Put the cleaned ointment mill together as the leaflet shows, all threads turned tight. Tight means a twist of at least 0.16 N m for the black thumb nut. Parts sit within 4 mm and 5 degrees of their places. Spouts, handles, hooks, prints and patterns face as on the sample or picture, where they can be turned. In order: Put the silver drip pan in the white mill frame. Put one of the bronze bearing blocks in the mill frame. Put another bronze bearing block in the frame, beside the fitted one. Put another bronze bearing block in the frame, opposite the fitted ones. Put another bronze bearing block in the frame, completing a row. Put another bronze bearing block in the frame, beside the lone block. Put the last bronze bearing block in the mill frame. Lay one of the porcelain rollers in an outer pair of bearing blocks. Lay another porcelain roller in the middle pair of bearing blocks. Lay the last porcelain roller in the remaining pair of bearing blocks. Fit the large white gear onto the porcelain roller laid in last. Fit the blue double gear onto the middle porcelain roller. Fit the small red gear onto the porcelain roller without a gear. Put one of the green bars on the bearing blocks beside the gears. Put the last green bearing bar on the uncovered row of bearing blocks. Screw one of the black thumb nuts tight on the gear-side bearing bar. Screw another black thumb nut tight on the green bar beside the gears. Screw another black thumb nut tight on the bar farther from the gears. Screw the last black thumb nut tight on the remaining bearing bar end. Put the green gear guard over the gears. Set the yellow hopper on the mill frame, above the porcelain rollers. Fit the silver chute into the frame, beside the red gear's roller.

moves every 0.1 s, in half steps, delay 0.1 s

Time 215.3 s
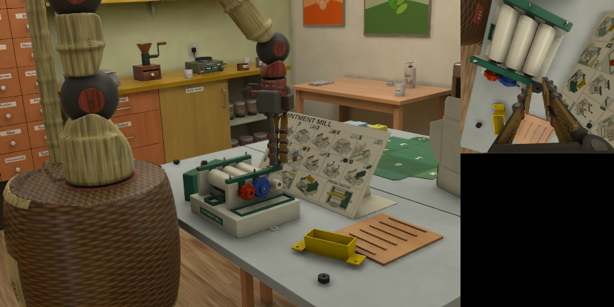C516 R524595567500600499559501580021e457449545

R501496498501610498500
R501496498501610498500
R501496498500608498500
R501496498500608498500
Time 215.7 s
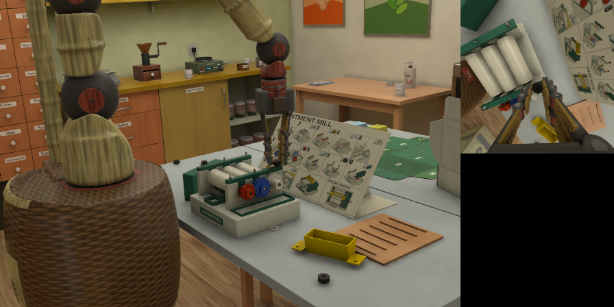C516 R524595567500600500599500511021e457449545

R501496498501610498500
R501496498500610498500
R501496496500602500510
R501496496500564500508
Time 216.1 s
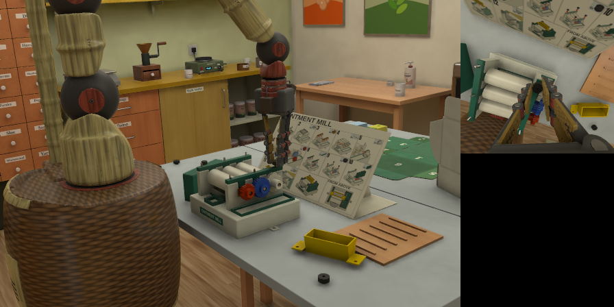C516 R524595567500600500570500429021e457449545

hold
hold
R501496496500492498500
R500496498500454498500
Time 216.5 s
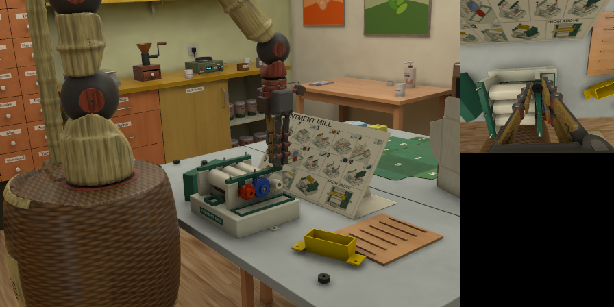C516 R524595567500600500556500417026e457449545

R498498499500414500500
R498498499500394500500
R498498499500390500500
R498496499500390500500
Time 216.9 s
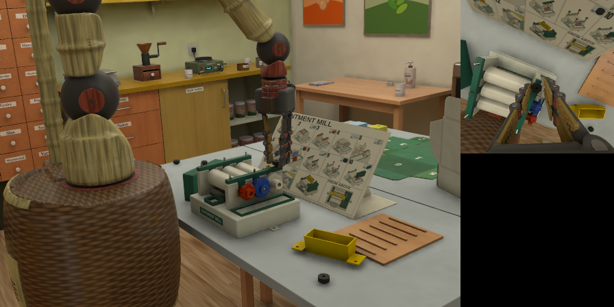C516 R525595567501600500594500466029e457449545

R498496499500390500500
R500498498500390500500
R500498498500390500500
R498498499500390500500
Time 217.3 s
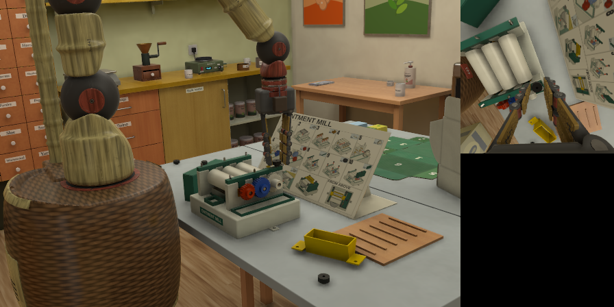C516 R524595567500600500593500536029e457449545

R498496499500390498500
R498496499500390498500
R500496498500392500500
R500498498500392500500
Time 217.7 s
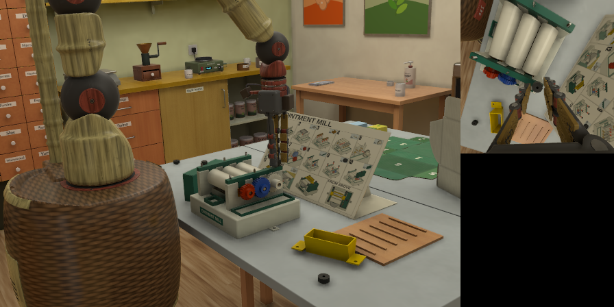C516 R524595567501600500528500596029e456449545

R500498498500390500500
R498498499500390500500
R498496500500390500500
R500496498500390498500
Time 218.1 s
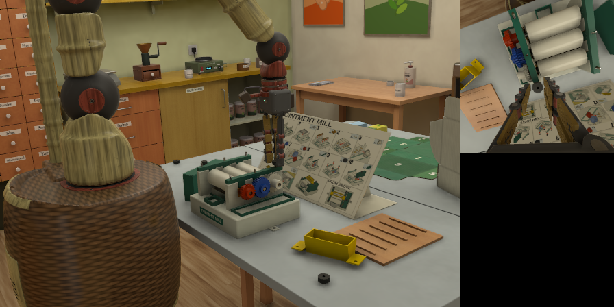C516 R524595567500600500458500591029e457449545

R500498498500390498500
R498498499500390500500
R498498500498390500500
R500496498500390498500
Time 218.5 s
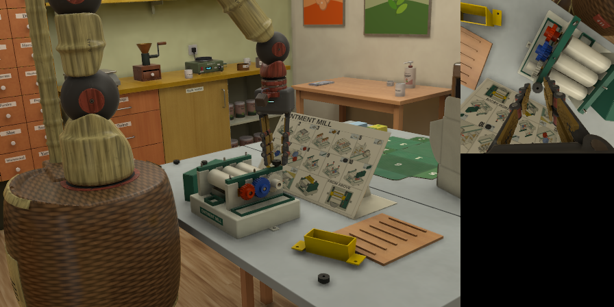C516 R524595567500600500405500532029e457449545

R500496498500390500500
R498496499500392500500
R500498498500390500500
R500498498500390498500
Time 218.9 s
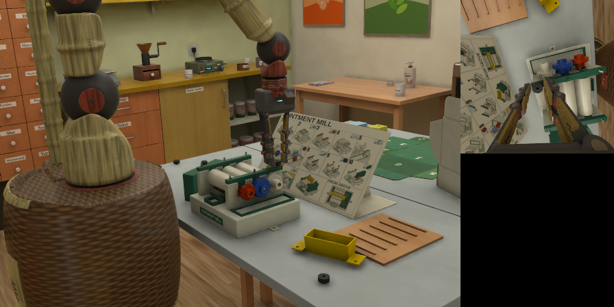C516 R524595567500600500417500444029e457449545

R498498499500390498500
R498496499500390500500
R498496499500398500482
R500498500500436500500
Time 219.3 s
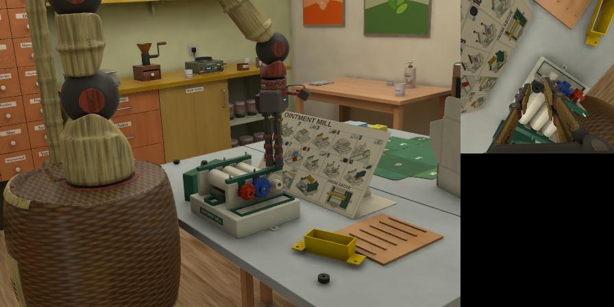C516 R524595567500600500475500403029e457449545

hold
hold
hold
hold
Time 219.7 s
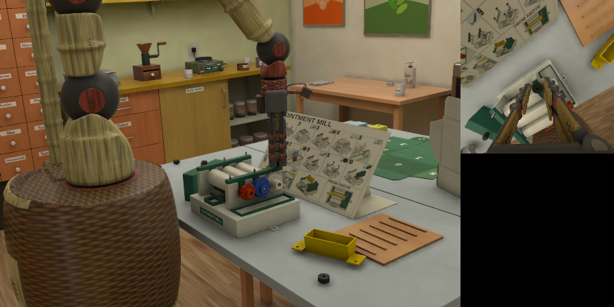C516 R524595567500600500502500400023e457449545

hold
hold
hold
hold
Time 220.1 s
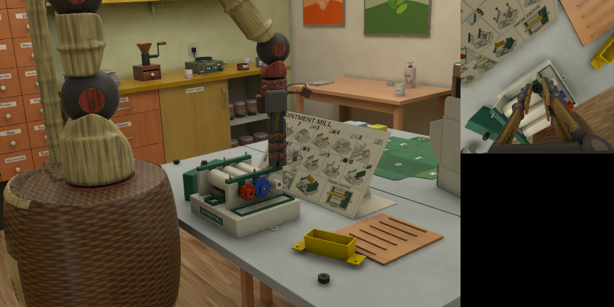C516 R524595567500600500502500400022e457449545

R498496499
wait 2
R496496499500544500500
R496496499500590500500
R496496499500608500500
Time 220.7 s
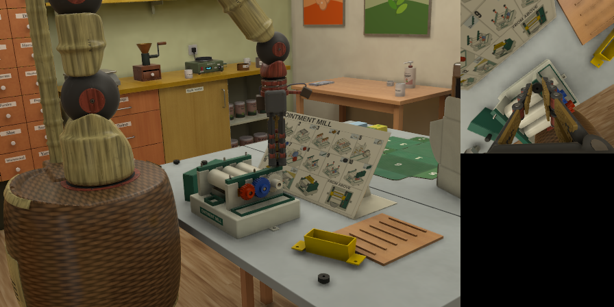C516 R524595567501600500490500400022e457449545

R498496499502610500500
R498496499502612500500
R498496499502612500500
R498496500500610500500
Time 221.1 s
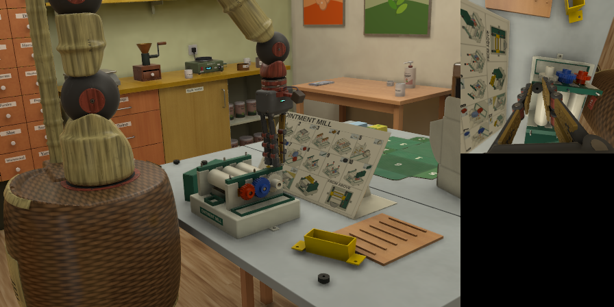C516 R524595567501600500421500439022e457449545

R498496500500610500500
R498496500502610500500
R498496500502610500500
R498496500502610500500
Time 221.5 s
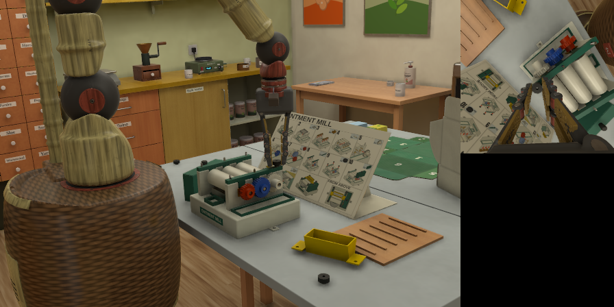C516 R524595567500600500403501526022e457449545

R500496500502608500500
R500496500502608500500
R500494500502610500500
R500494500502610500500
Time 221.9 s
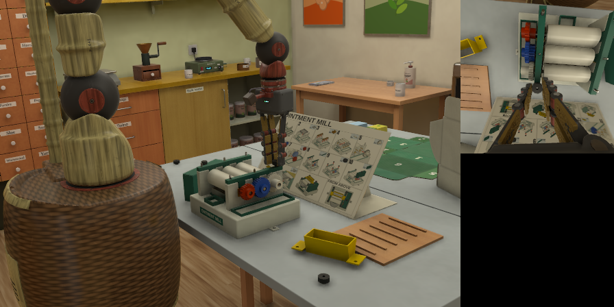C516 R524595567500600500443501582022e457449545

R500494498502610500500
R500494498502610500500
R500494498502610500500
R500494498502610500500
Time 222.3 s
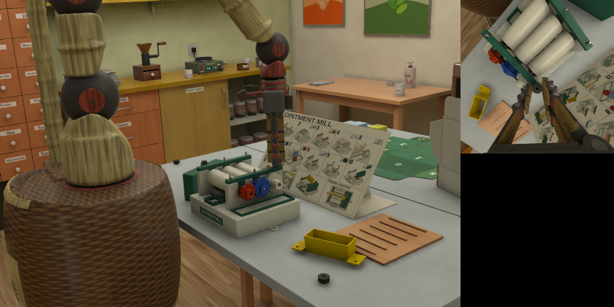C516 R524595567500600499531501595022e457449545

R500494498502610500500
R500494498501610498500
R499494496500610498500
R499494496500610500500
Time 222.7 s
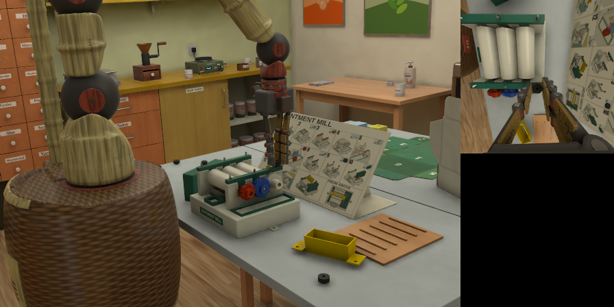C516 R524595568500600500586500551022e457448545

R499494496500610500500
R499494496500608500500
R499494496500608500500
R497494497500610500500
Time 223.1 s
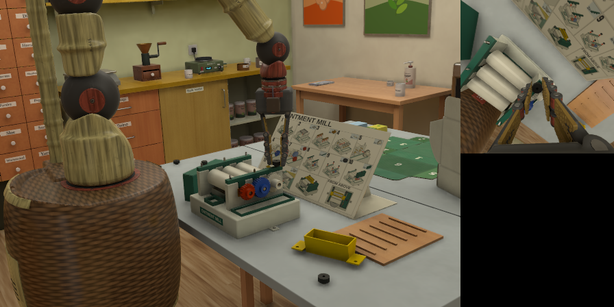C516 R524595568500600500596500473022e457448545

R497494497500602500510
R497494497500564500507
hold
hold
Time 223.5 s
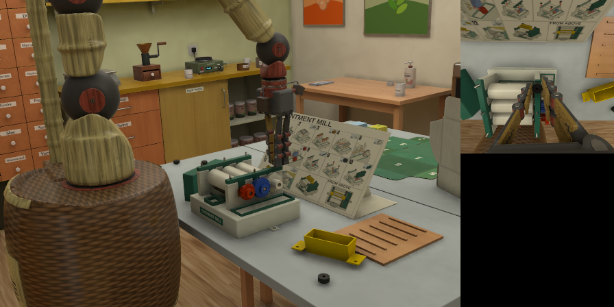C516 R524595567501600500558500418023e457448545

R498498499500492500500
R500500500500454500500
R500498498500414500500
R498498499500394500500
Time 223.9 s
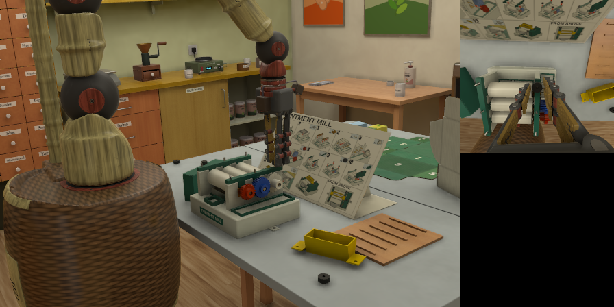C516 R524595567501600500574499433029e457448545

R498496499500392500500
R498498499500390500500
R500498498500390500500
R498498499500390500500
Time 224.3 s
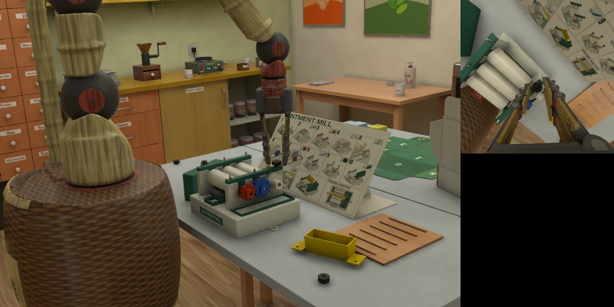C516 R524595567500600500600500507029e457448545

R498496499500390500500
R498496499500390498500
R500496498500390498500
R500498498500390500500
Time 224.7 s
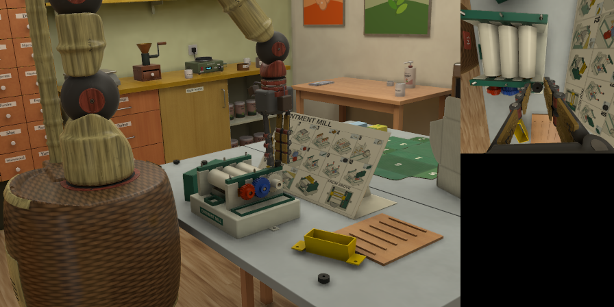C516 R524595567501600500563499578029e456448545

R500498498500390500500
R500498498500390500500
R498496499500390500500
R498496499500392500500
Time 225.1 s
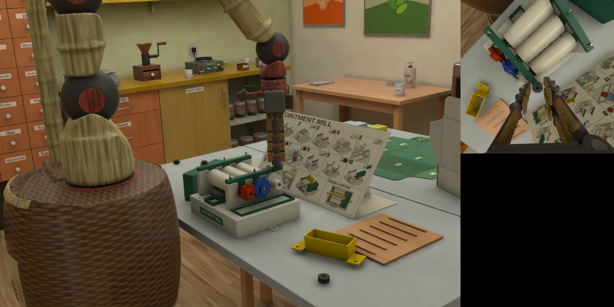C516 R524595567500600500486500599029e457448545

R500498498500392498500
R500498498500390498500
R498496500498390500500
R498496500498390500500
